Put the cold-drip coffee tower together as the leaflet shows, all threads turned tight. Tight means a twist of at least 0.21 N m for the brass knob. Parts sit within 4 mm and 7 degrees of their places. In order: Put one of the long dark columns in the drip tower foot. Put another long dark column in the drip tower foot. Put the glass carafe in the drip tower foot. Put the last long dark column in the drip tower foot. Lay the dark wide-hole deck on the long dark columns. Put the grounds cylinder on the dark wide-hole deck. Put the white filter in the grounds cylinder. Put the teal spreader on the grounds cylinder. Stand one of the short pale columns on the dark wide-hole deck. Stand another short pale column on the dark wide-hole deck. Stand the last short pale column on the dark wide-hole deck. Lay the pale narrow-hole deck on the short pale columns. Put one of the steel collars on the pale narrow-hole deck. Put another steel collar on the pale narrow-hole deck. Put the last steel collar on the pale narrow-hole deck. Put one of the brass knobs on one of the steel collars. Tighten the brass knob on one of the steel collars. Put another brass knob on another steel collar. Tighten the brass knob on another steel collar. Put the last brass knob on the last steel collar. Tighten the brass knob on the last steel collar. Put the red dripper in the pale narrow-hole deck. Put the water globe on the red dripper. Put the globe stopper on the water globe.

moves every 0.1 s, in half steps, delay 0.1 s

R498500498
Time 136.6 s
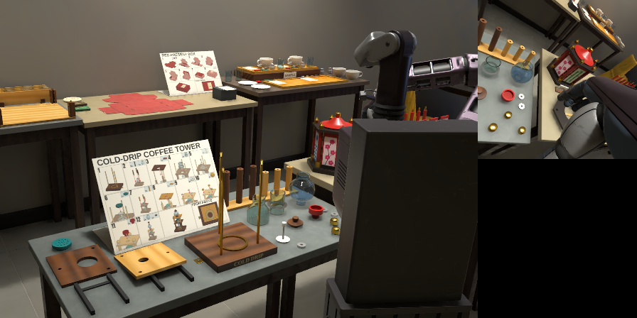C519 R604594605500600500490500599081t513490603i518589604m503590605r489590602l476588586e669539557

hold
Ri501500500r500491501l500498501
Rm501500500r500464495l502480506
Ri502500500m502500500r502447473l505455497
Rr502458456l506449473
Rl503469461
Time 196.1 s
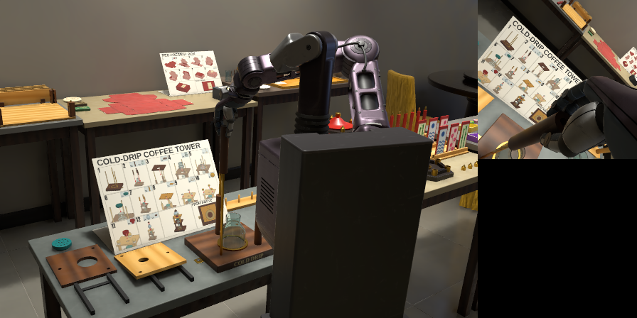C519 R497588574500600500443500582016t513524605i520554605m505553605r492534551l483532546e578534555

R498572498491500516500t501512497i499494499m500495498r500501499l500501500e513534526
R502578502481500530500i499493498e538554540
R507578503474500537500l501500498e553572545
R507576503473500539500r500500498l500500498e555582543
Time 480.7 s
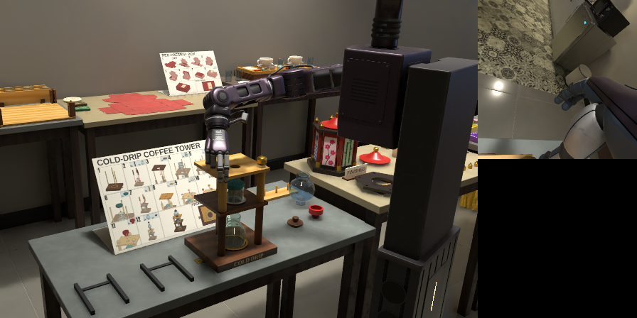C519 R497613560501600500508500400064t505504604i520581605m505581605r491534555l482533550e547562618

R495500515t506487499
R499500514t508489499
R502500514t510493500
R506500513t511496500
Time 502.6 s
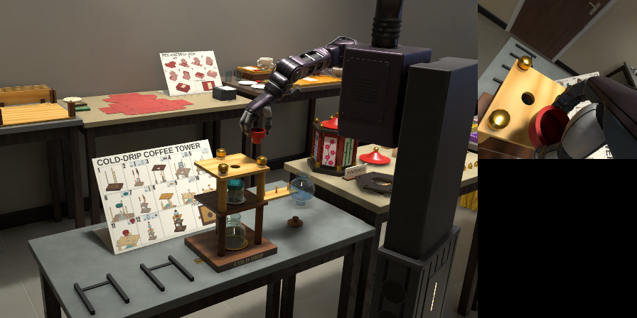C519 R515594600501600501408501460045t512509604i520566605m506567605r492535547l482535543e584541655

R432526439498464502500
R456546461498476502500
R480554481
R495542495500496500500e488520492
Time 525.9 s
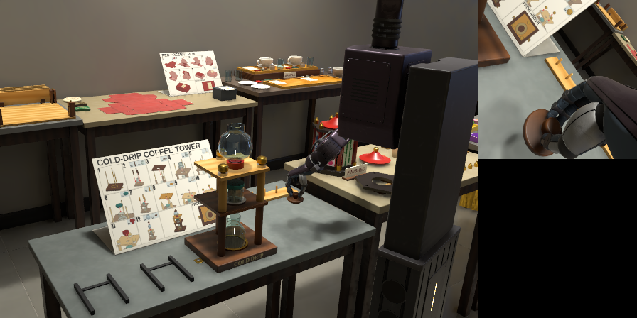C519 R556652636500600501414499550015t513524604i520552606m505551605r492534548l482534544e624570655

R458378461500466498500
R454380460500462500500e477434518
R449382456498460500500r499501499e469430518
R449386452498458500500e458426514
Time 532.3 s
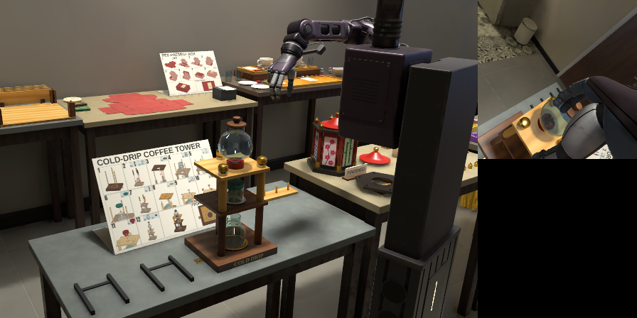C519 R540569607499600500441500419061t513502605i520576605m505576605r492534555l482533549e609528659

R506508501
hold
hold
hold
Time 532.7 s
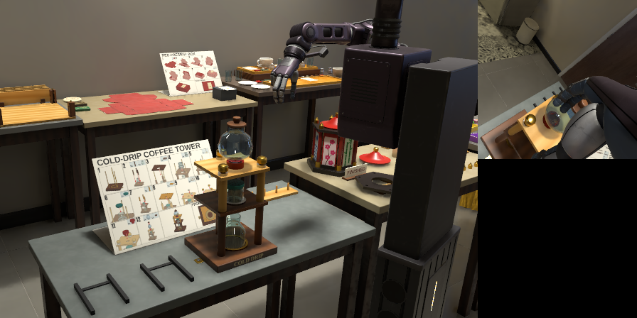C519 R541570608500600500441500419061t513502605i520576605m505576605r492534555l482533549e611529659

hold
hold
hold
hold
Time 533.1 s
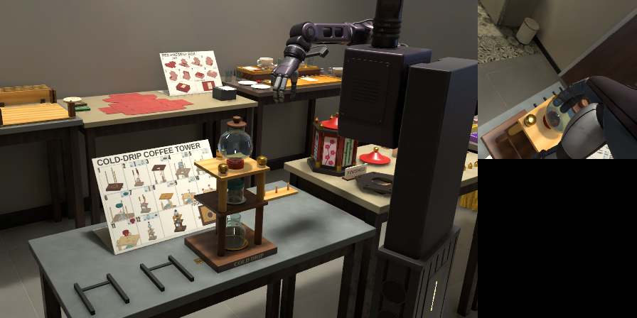C519 R541570608500600500441500419061t513502605i520576605m505576605r492534555l482533549e610529659

hold
hold
hold
hold
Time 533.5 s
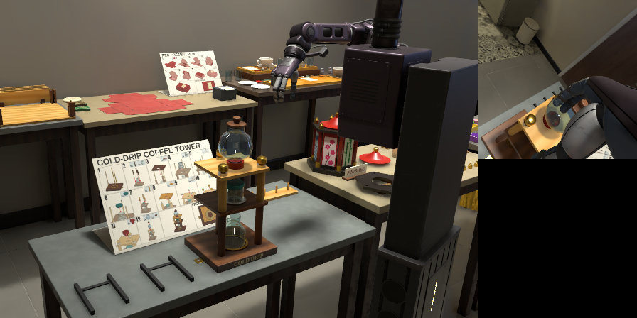C519 R541570608500600500441500419061t513502605i520576605m505576605r492534555l482533549e610529659

done
